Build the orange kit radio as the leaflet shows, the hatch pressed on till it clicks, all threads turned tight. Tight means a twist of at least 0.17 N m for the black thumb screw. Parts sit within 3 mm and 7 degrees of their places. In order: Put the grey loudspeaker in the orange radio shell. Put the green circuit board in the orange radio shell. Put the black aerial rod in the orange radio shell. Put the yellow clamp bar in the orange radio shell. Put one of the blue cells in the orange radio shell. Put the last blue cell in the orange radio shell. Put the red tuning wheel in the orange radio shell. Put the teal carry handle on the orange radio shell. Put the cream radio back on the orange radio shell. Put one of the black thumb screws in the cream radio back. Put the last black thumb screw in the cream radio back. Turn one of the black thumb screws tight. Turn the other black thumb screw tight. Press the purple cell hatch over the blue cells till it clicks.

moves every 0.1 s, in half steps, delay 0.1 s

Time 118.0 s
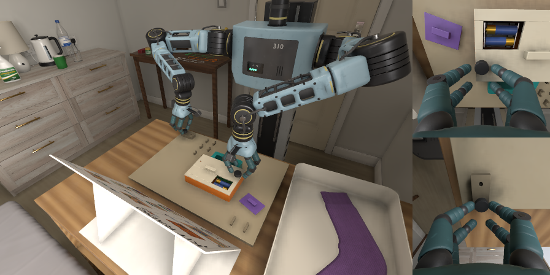C536 R466624450485599509447499415022t519482631i519520632m481516631r481483631e443546511 L522619378501600502416500554032t519524631i519476631m481476631r481524631e590532369

Rt500510496i500484494m500487494r500515494
Rr500511495
Rt500511496i500484494m500492497r500508497
hold
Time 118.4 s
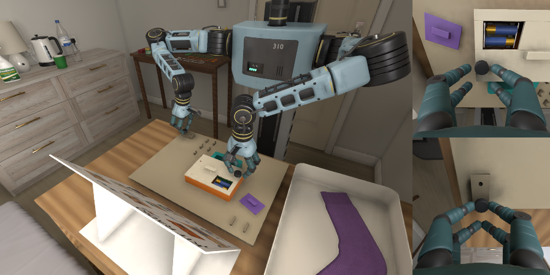C536 R466624450485599509447499415019t519483630i519518631m481507627r481494627e443546511 L522619378501600502416500554032t519524631i519476631m481476631r481524631e590532369

R502496501
R502484501
R504466500
R504442495500498500500
R507426486500494500500
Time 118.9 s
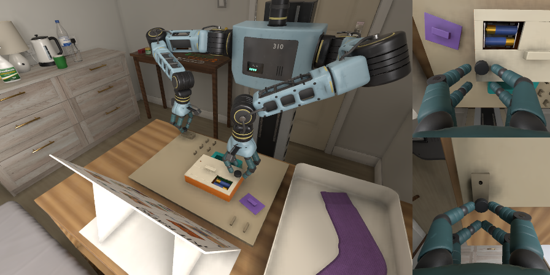C536 R466621450485599508447499415019t519483630i519518631m481506627r481494627e443546512 L522619378501600502416500554032t519524631i519476631m481476631r481524631e590532369

R514432462500484500500
R524452436502474501500
R534474402502460501500
R542486375502450501500e498462350
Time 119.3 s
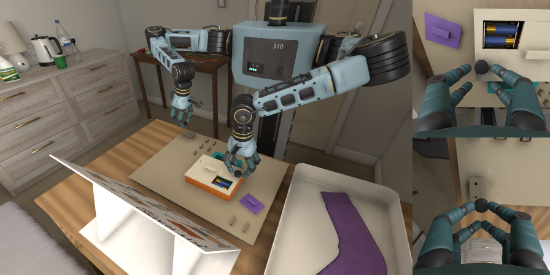C536 R468612443484599507455500411019t519483630i519518631m481506627r481494627e442543508 L522619378501600502416500554032t519524631i519476631m481476631r481524631e590532369

R549494356500442500500
R554496347498440499500
R556498344498438499500
R557498346498438499500
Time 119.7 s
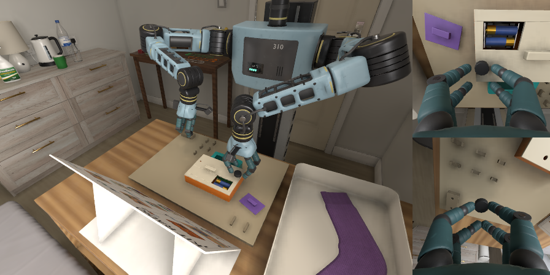C536 R475611421483598504483501401019t519483630i519518631m481506627r481494627e443538484 L522619378501600502416500554032t519524631i519476631m481476631r481524631e590532369

R552498359496442500500
R545498378496450500500
R533498410496462500500
R522500440498474499500
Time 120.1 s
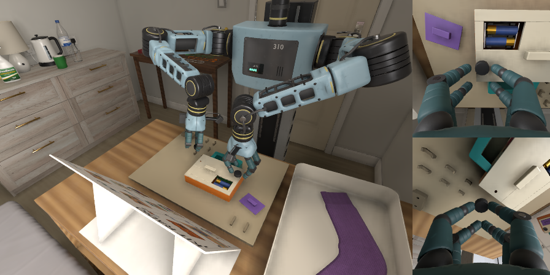C536 R483610399482598498513501401019t519483630i519518631m481506627r481494627e450537464 L522619378501600502416500554032t519524631i519476631m481476631r481524631e591532369

R512508468
R506514485
R502514494
R500512500
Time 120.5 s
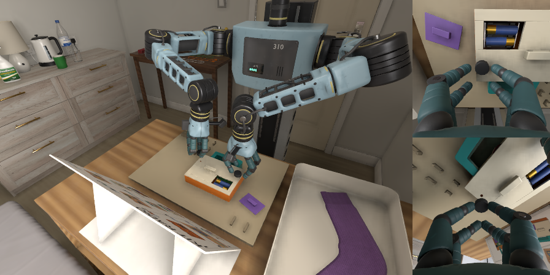C536 R485612393483598497522500402019t519483630i519518631m481506627r481494627e454538458 L522619378501600502416500554032t519524631i519476631m481476631r481524631e591532369

hold
R501504503
hold
hold
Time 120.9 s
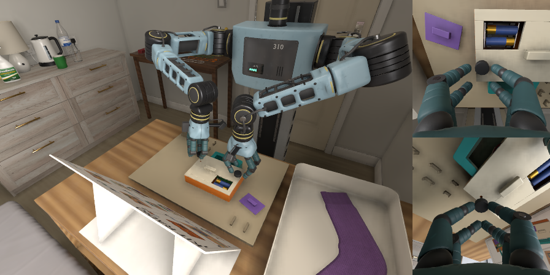C536 R485613393483598496522500402019t519483630i519518631m481506627r481494627e454539457 L522619378501600502416500554032t519524631i519476631m481476631r481524631e591532369

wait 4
R499500502
hold
hold
R501506503
R501512503
R501518503
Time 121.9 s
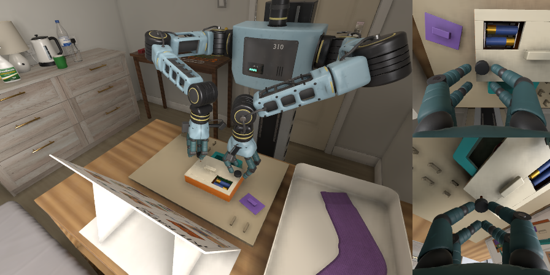C536 R484614393483598496522500402019t519483630i519518631m481506627r481494627e454539457 L522619378501600502416500554032t519524631i519476631m481476631r481524631e591532369

R501518503
R501516503
R502514501
hold
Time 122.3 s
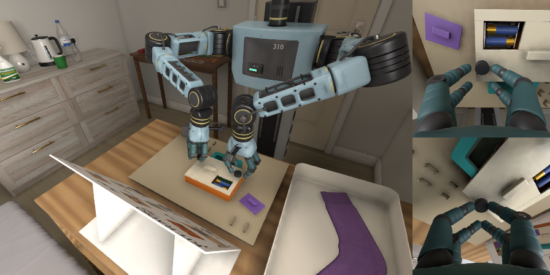C536 R484617393483598496522500402019t519483630i519518631m481506627r481494627e454541457 L522619378501600502416500554032t519524631i519476631m481476631r481524631e591532369

hold
hold
R499498502
R499492502
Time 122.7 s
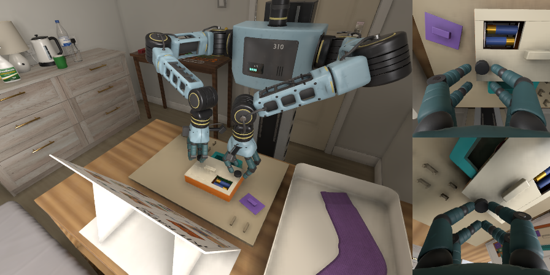C536 R484617393483598496522500402019t519483630i519518631m481506627r481494627e454541457 L522619378501600502416500554032t519524631i519476631m481476631r481524631e591532369

R501486503
R502478501
R502478501
R501482503
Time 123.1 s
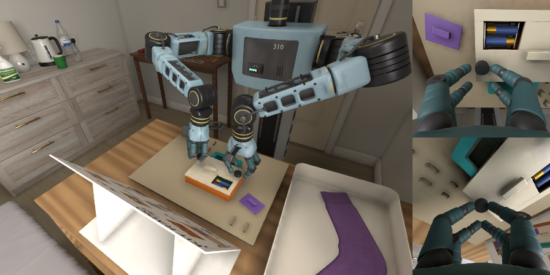C536 R484615393483598496522500402019t519483630i519518631m481506627r481494627e454540457 L522619378501600502416500554032t519524631i519476631m481476631r481524631e591532369

R501488503
hold
hold
hold
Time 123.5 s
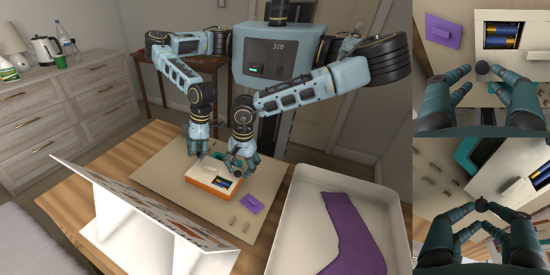C536 R484614393483598496522500402019t519483630i519518631m481506627r481494627e454540458 L522619378501600502416500554032t519524631i519476631m481476631r481524631e591532369

hold
R502504501
R502510501
R502516501
R502518501
R501516503
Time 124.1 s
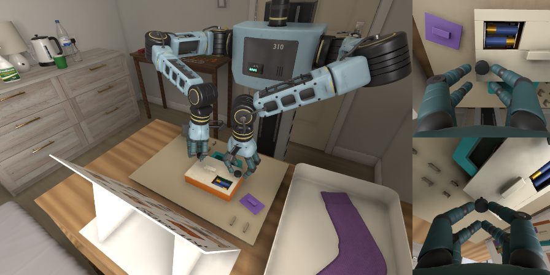C536 R484615393483598496522500402019t519483630i519518631m481506627r481494627e454540457 L522619378501600502416500554032t519524631i519476631m481476631r481524631e591532369

R501514503
hold
hold
R502502501
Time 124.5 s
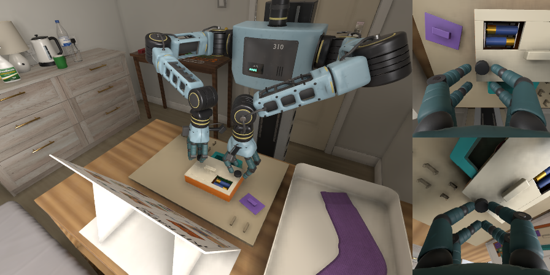C536 R484617393483598496522500402019t519483630i519518631m481506627r481494627e454541457 L522619378501600502416500554032t519524631i519476631m481476631r481524631e591532369

hold
hold
R500502500499500497500t500514495i500477490m500490495r500510494 Lt500489500i500511500m500511500r500489500
R498504499500500494500t500515494i500476489m500488494r500512493 Lt500495499i500506499m500506499r500494499
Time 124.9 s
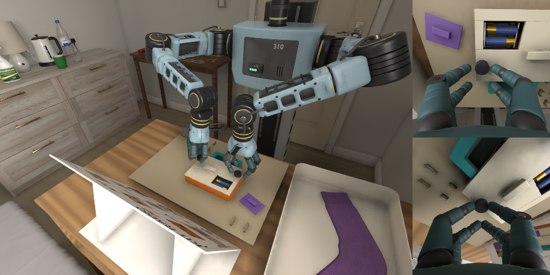C536 R484617393483598496522500402019t519483630i519518631m481506627r481494627e454541457 L522619378501600502416500554032t519524631i519476631m481476631r481524631e591532369

R496504500501502492500i500475489 L502500501500502500500t500496500i500504500m500504500r500496500
R496506500502510490500 Lt500500499m500505500r500495500
R497504508501548485500e495502507 L502500501500504500500
R498504516499590480500 Lm500505500r500495500
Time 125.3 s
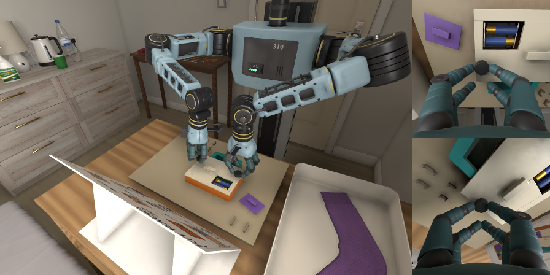C536 R484618393487599497521499402018t519483630i519518630m481506627r481495627e453542458 L522619378501600503416500554023t519520632i519481631m481482631r481518631e591532369

R501502522498626482500 Lt500492498i500509497m500507497r500493497
R504500523497644486500 L502498501500508500500t500486495i500518493m500515493r500485493
R511500523496652492500 L508498496500546500500t500482493i500523489m500520489r500480489
R516500521498654495500 L512498490499590502500m500515492r500485492e510508495
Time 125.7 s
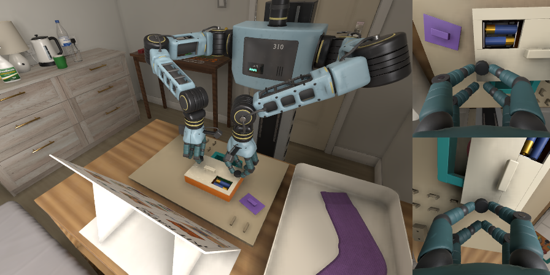C536 R484619395496600501464499407018t519483630i519518630m481506627r481495627e452543460 L522619378501600503417500556019t519519631i519483630m481491629r481509629e591532369

R519500518499654497500 L514498484499628502500t500483494i500523490e513510494
R523498513501654498500 L514498480499646502500m500512494r500488494e513510494
R524498509500656500500 L510498478500656500500e508514495
R525498503503656499500 L505498476500658500500e506514496
